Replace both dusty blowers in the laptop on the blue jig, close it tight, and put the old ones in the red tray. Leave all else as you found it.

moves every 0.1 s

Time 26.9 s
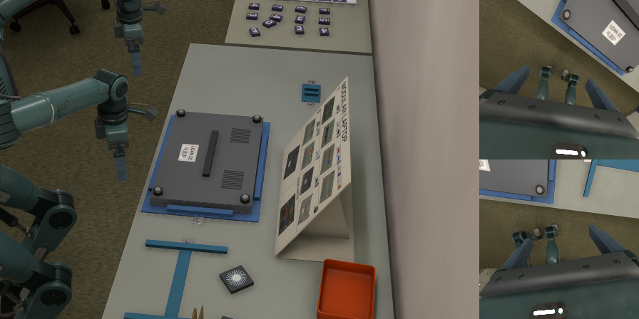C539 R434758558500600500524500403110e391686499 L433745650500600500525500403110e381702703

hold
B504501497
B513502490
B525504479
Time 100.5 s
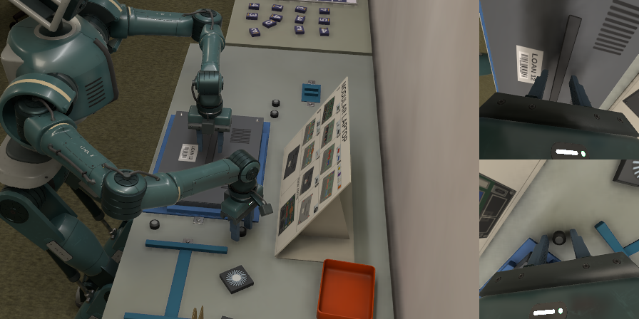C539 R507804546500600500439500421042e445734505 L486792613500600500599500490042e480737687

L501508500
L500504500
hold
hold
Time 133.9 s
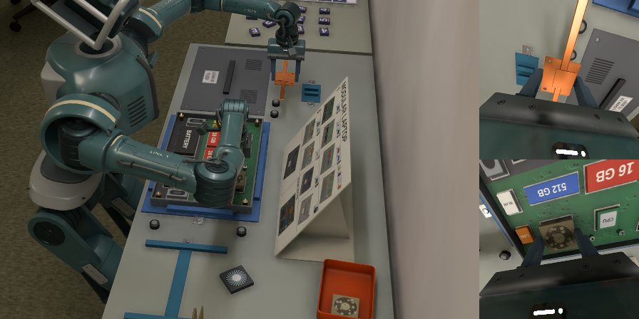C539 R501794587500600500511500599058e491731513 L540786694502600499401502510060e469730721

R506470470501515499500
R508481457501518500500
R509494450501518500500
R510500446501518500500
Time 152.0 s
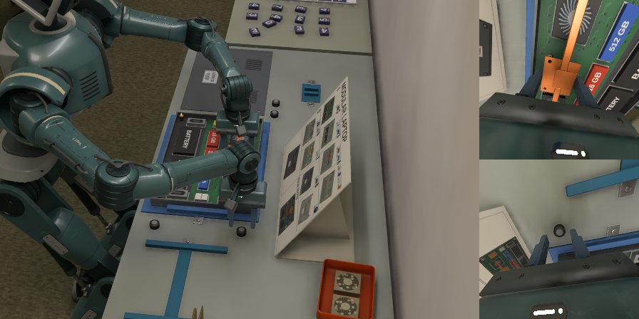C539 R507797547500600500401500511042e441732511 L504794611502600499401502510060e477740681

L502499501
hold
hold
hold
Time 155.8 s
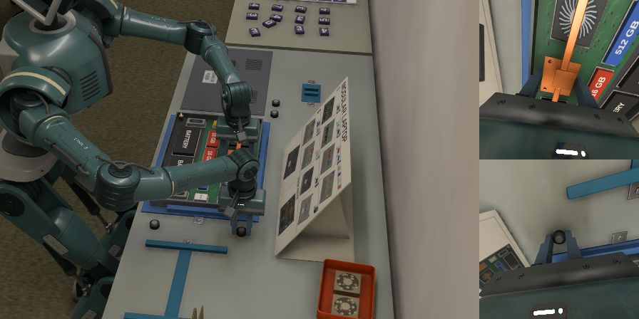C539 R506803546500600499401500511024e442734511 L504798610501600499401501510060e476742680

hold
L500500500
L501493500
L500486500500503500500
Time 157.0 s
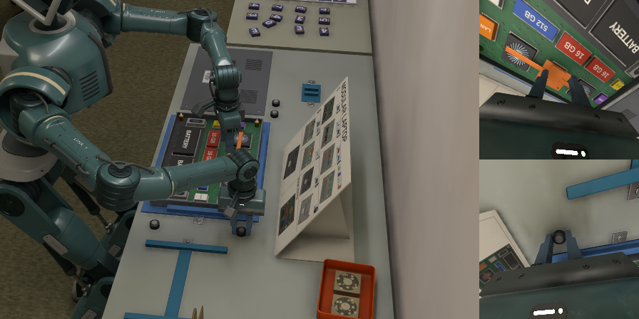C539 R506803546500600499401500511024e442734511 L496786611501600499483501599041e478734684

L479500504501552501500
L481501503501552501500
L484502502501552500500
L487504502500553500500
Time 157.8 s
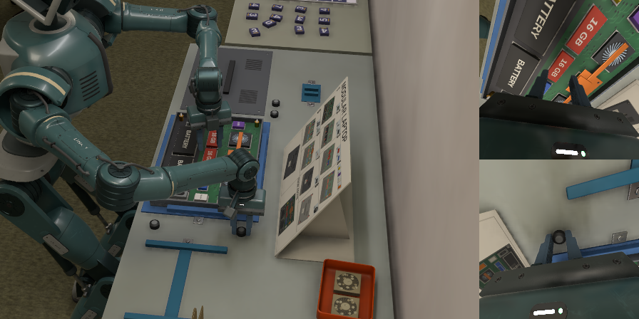C539 R506803546500600499401500511024e442734511 L485789613500600500598500518041e477734687

L500503500500532500500
hold
hold
hold
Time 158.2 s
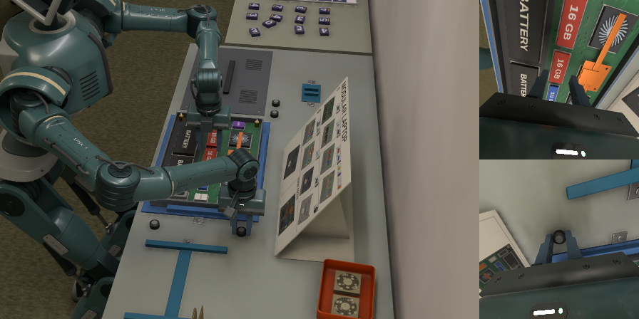C539 R506803546500600499401500511024e442734511 L485790613500600500599500490041e477734687

L500493503
L501486509
L503489526
L505496541
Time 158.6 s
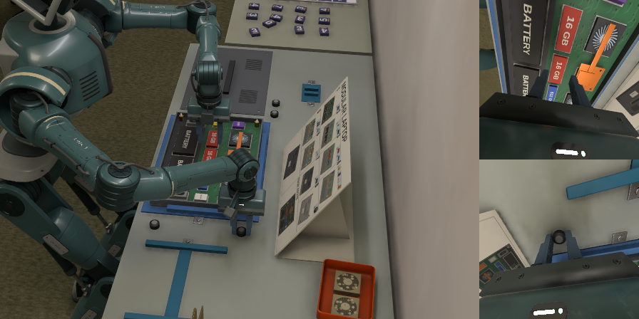C539 R506803546500600500401500511024e442734511 L486786618500600500600500490041e477732692

L506500549
L506501551
L506501552
L506500551501500500500
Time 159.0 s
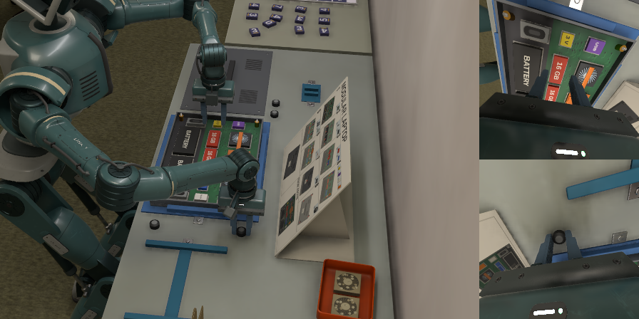C539 R506803546500600499401500511024e442734511 L488786640500600499600500490041e470732713

L506500551
L506500551
L506500551
L506500551e471494534
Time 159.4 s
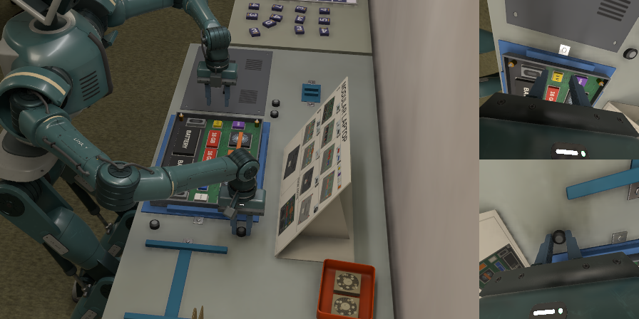C539 R506803546500600499401500511024e442734511 L490786662501600500600499490041e459731730

L506500551e470493531
L506500551
L506500550
L507500551
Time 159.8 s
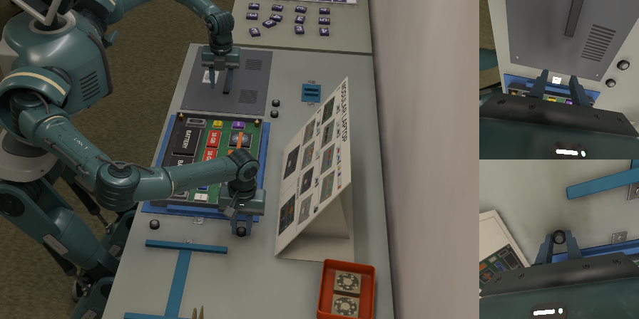C539 R506803546500600499401500511024e442734511 L492786684500600500600500490041e445729743

L507500551
L506501551
L506501551
L506502550
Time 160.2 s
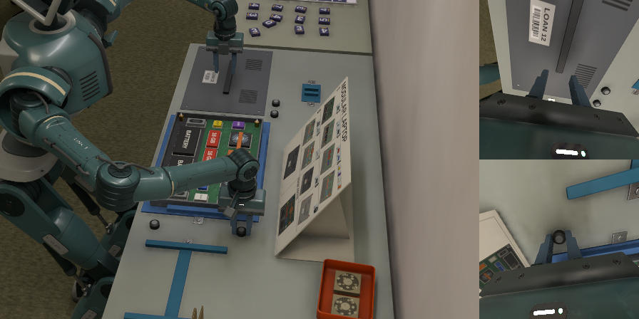C539 R506803546500600499401500511024e442734511 L494786706500600500600500490041e433728750

L505512545
L505523537
L503527523
L501524509
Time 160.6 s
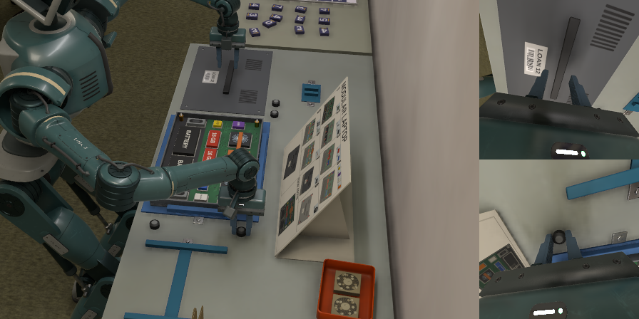C539 R506803546500600499401500511024e442734511 L496794722500600500600500490041e428729752

L500514501
hold
hold
hold
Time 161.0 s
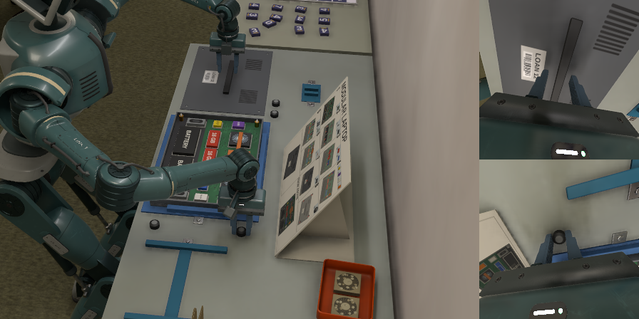C539 R506803546500600499401500511024e442734511 L496797722500600500600500490041e428730752

L503505499
L505510499500501500500
L503512499
L501511500500500500471
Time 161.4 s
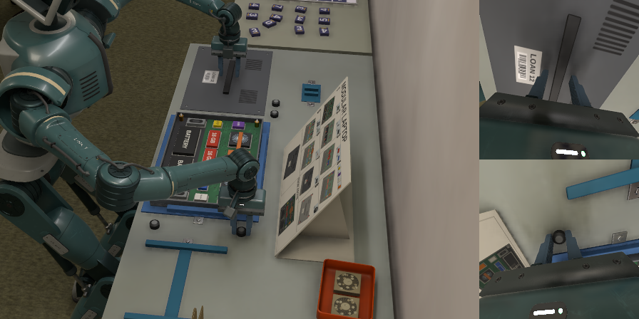C539 R506803546500600499401500511024e442734511 L497801722500600500599500489041e430730751

L500508500
hold
hold
L500500500
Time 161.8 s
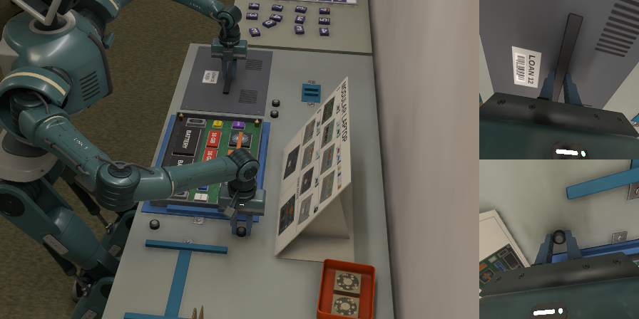C539 R506803546500600499401500511024e442734511 L497803722500600500599500490019e430731751

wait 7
L499501500
hold
hold
L500490500
L500478499
L500464490
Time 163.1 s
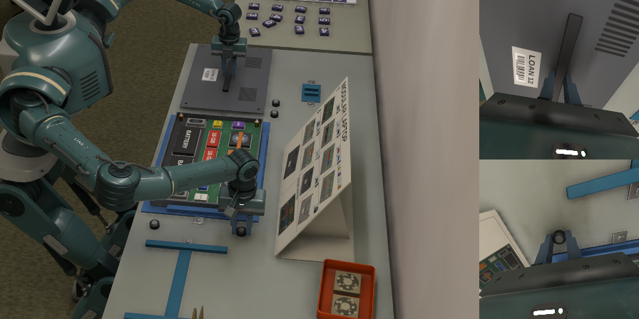C539 R506803546500600499401500511024e442734511 L497799722500600500599500490019e429730751

L498457479e503490500
L496467465
L495482454
L494494448
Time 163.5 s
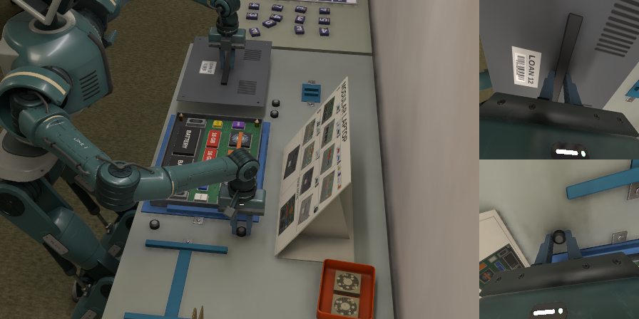C539 R506803546500600499401500511024e442733511 L495786708500600500600500490019e433728750

L494497446
L493498447
L493498447499501500500e529500481
L494498447
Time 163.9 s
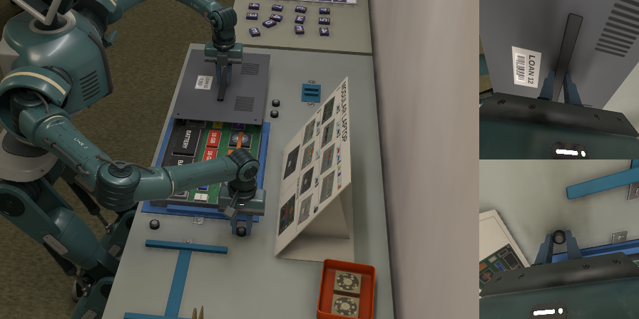C539 R506803546500600499401500511024e442734511 L493786685500600500600500490019e445729743

L494498447
L493498447
L493498447
L494498447
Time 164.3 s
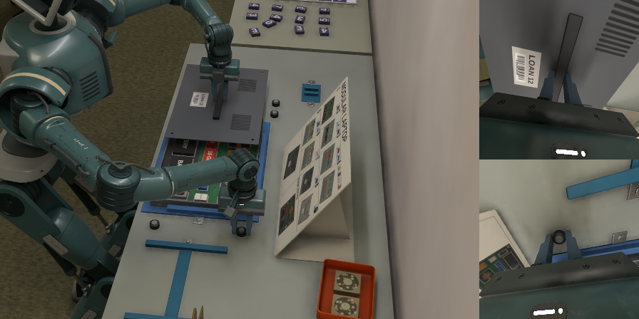C539 R506803546500600499401500511024e441734511 L491786662500600500599500490019e459730730

L494498448
L494498448
L494498448
L494498448e520499455
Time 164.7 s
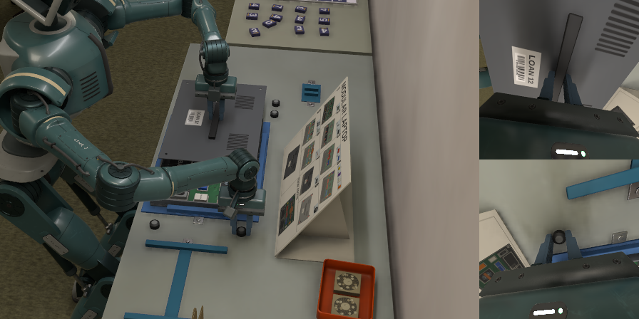C539 R506803546500600499401500511024e441734511 L489786640500600500599500490019e471732712

L493498448e517497453
L493498448
L494500452
L496507465
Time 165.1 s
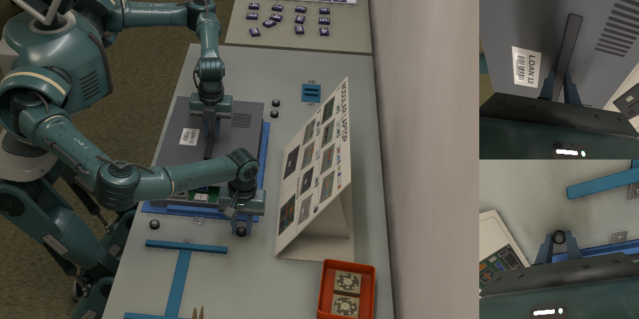C539 R506803546500600499401500511024e442733511 L486786617500600500599500490019e477732692

L498514482
L499511494
L500502499
hold
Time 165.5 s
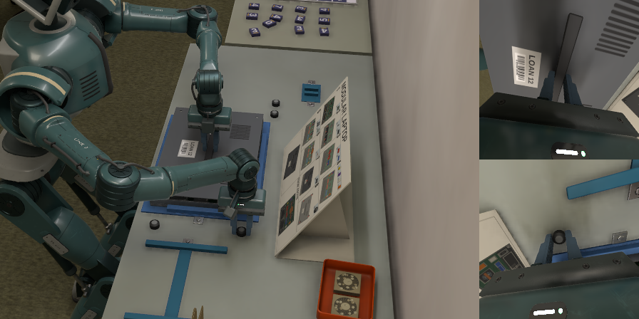C539 R506803546500600499401500511024e442733511 L486791612500600500599500490019e477734687

hold
L501501500
L501504500501500500500
L500504500
L500503500
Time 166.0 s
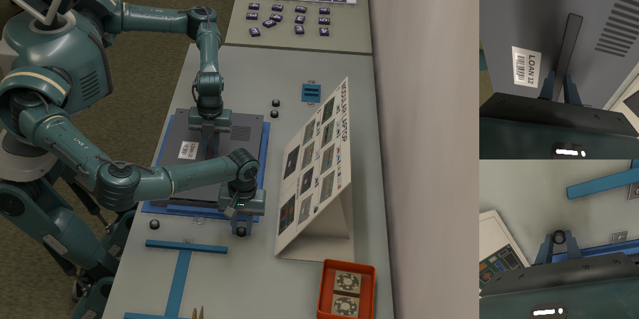C539 R506803546500600499401500511024e442733511 L486792612500600501599500489019e477735687

L500503500
L500503500
L500503500
L500502500
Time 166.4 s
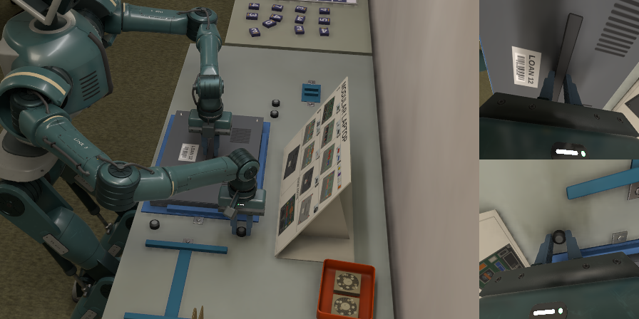C539 R506803546500600499401500511024e442733511 L486794612500600500599500490019e477736687

L500501501
hold
hold
L500501501500500500523
L500500500
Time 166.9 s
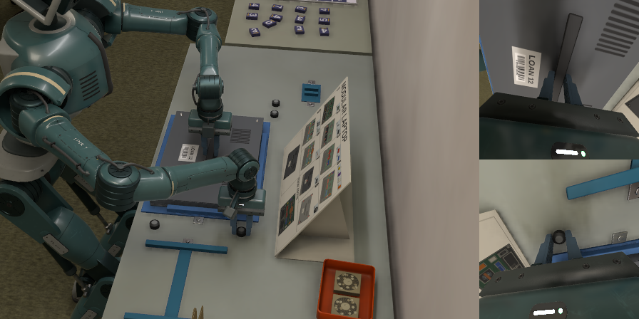C539 R506803546500600499401500511024e442733511 L486794613500600500599500490024e477736687

L500499500
L500497500
L500489500
L502480503500497500500
